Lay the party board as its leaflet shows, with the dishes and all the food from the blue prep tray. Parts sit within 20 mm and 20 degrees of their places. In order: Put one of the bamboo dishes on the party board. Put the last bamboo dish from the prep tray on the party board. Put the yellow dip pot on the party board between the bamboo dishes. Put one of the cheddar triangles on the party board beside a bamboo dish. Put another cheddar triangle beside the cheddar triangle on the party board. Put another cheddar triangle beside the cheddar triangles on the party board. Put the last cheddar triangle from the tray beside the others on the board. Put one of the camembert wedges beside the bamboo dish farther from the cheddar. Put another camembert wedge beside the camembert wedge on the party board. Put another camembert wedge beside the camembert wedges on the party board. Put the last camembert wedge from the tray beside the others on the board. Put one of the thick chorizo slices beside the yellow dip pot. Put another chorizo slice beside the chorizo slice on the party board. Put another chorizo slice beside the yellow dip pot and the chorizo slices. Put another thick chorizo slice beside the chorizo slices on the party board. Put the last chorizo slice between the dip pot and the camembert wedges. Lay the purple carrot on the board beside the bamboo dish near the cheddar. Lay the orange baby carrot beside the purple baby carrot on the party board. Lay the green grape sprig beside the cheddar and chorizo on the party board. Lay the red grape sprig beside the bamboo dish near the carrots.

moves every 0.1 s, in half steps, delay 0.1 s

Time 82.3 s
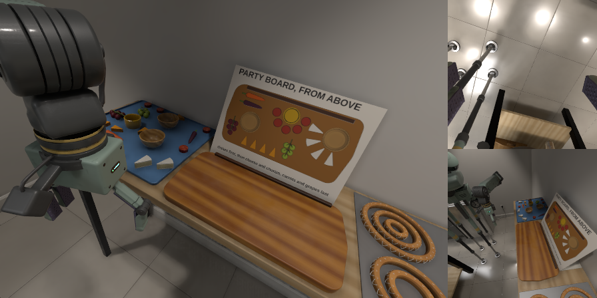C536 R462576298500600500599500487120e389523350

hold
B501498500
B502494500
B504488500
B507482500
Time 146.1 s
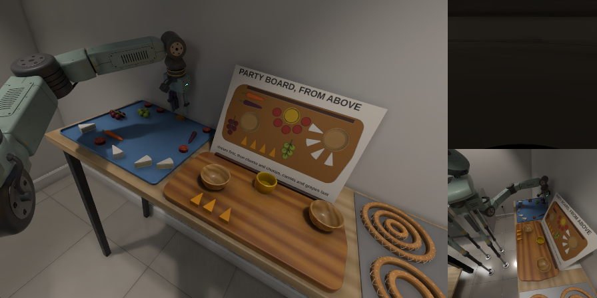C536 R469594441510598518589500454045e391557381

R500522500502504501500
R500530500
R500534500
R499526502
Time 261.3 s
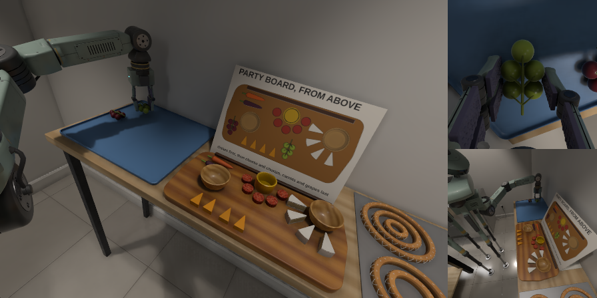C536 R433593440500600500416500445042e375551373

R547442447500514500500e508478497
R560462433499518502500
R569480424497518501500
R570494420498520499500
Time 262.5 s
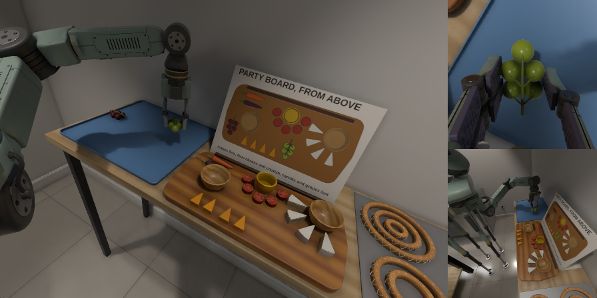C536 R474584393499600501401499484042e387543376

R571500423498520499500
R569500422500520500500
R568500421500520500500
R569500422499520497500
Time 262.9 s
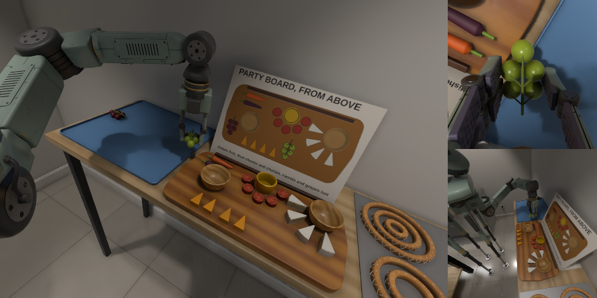C536 R490584376499600501400499499042e400541380

R569500422499518497500
R569500422498518499500e583496501
R570500420500520500500
R569500422500520500500
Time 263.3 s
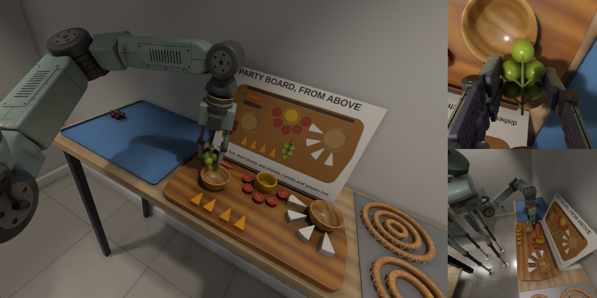C536 R506584358499600500401499514042e418539380

R570498420499520497500
R570500420499520497500
R569502422500520500500
R572508421500520500500
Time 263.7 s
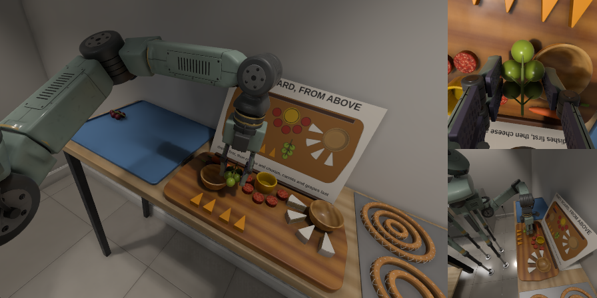C536 R522584341500600500404500529042e437537377

R569516422499520497500e586512472
R564532428499518497500
R554544441501516498500
R536548461501510498500
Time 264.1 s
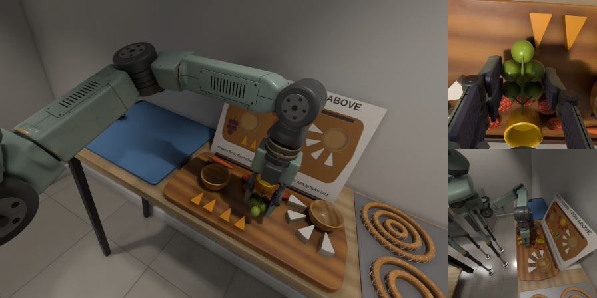C536 R536589325499600500409499542042e457538370

R516546479498504499500
R504532495
R500518500
hold
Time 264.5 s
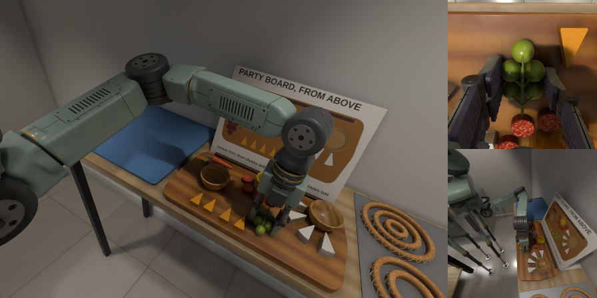C536 R540598320500600500411500545042e464542368

hold
hold
R499500502500500500514
R500500500500500500506
R500500500
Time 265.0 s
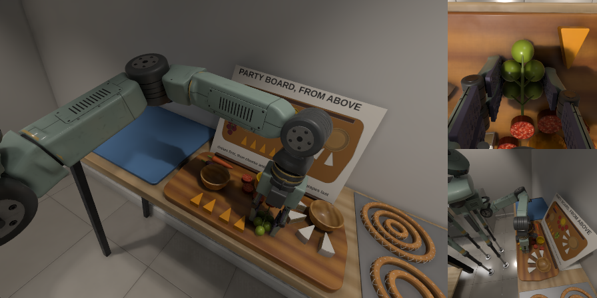C536 R540598321500600500411500545044e463543369

hold
R500496500
R500490500
R499476502
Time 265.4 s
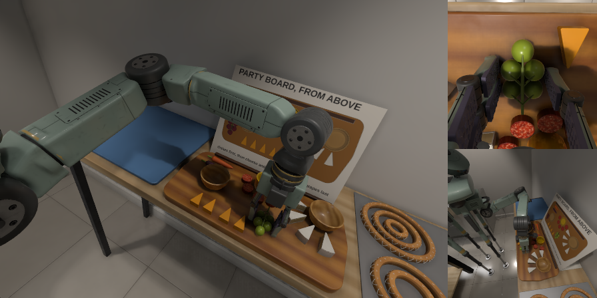C536 R540597321500600500411500545049e463542368

R496458503500502500500
R486450511500506500500
R468452527500512500500
R448466544500518500500
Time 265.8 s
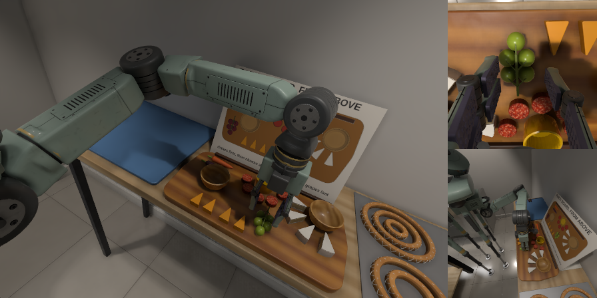C536 R538588322500600500412500548049e461539368

R433484559500524500500
R423496566500526500509e418520543
R420500568499528502500e413526541
R420500568501528503500e413526535
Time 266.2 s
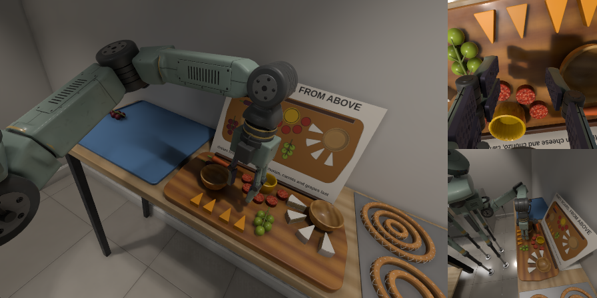C536 R522585335501600500423501563052e446540376

R419500570501528503500
R420502568500528500500
R417502569500528500500e395502508
R420500568501528503500e398498501
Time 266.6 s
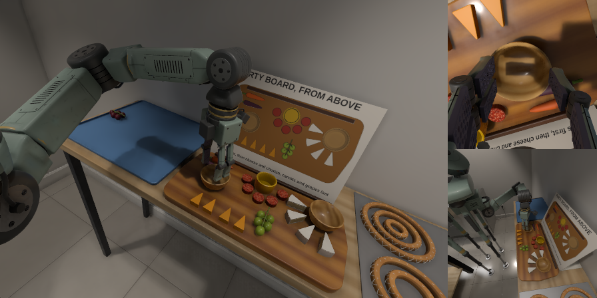C536 R502585352501600500440501580058e419545383

R419500570501528503500e400498493
R420502568499528502500e402500487
R420500568499528502500e402490479
R420500567500528500500e408494475
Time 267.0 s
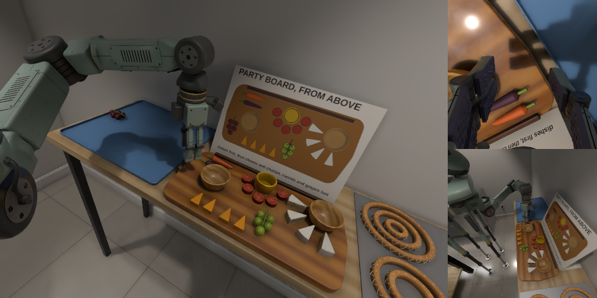C536 R486585366501600500457500590058e402546381

R420500568502528501500e416510476
R417500569502528501500e420502469
R420500568499528502500e427498466
R419500570499528502500e432490462
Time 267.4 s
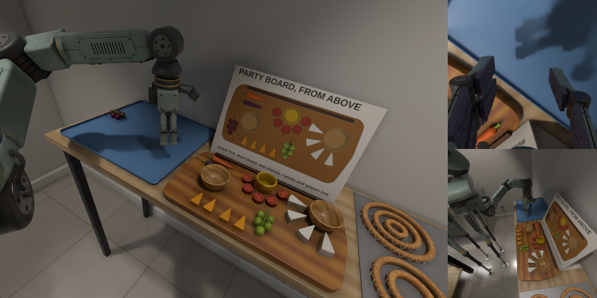C536 R468585381501600500477500597058e382546375

R421500569502528501500e441500466
R420500567502528501500e446496464
R420500567500528500500e454494465
R420500568502528501500e460506472
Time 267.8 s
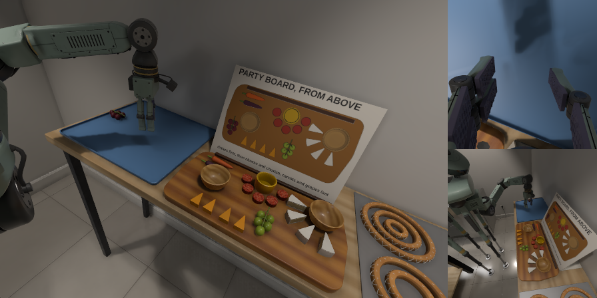C536 R450585396500600500498500600058e368545367

R420500568502528501500e468500474
R422502567500528500500e472492474
R420500568502530501500
R420502568502530501500
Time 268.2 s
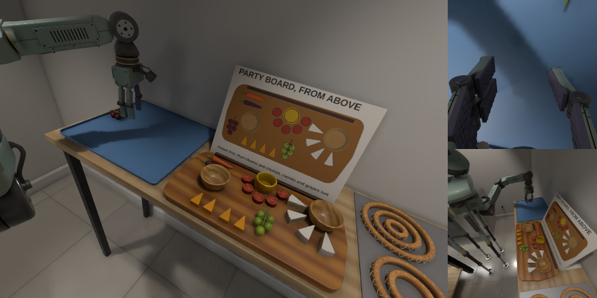C536 R432585411501600499520500598058e361545361

R419504570502528501500e489494486
R427514563502526501500e493488488
R442528548502520501500
R462538535502514501500
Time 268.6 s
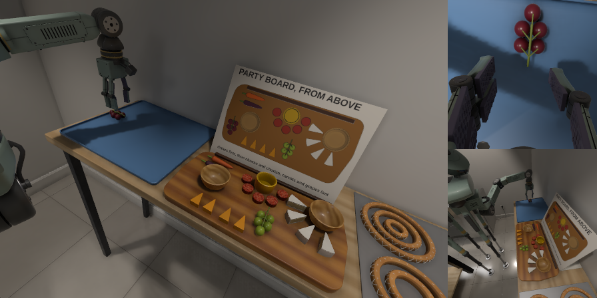C536 R415587425501600500539500592058e357546358

R483536518
R496524505
hold
hold
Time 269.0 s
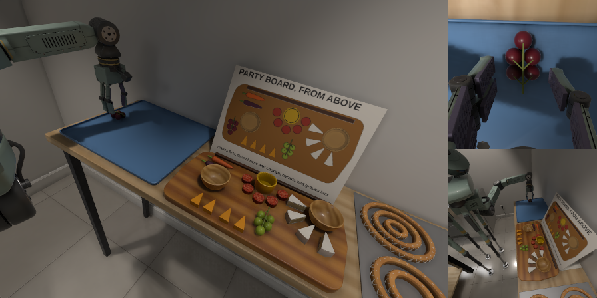C536 R411594428500600500543500590058e356550358

hold
R499500502
R497504501
R497512501
R497522501
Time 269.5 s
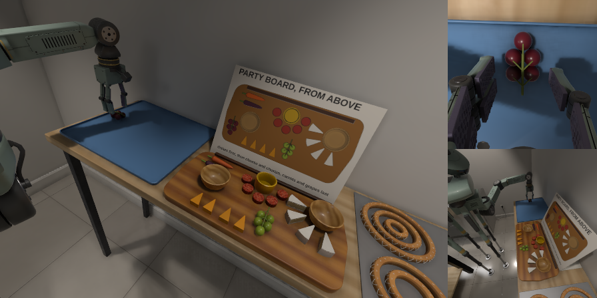C536 R411594428500600500543500590058e356550358

R499532502
R500536500
R500526500
R500516500
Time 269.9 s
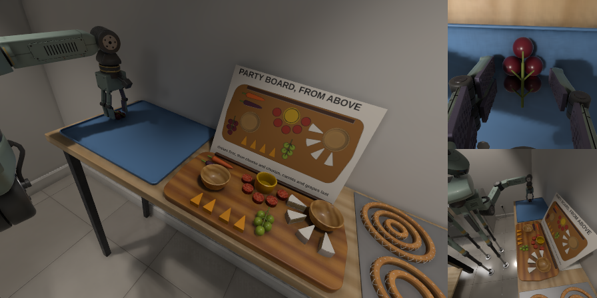C536 R411600428500600500543500590058e355553358

hold
hold
R498500499500502500480
hold
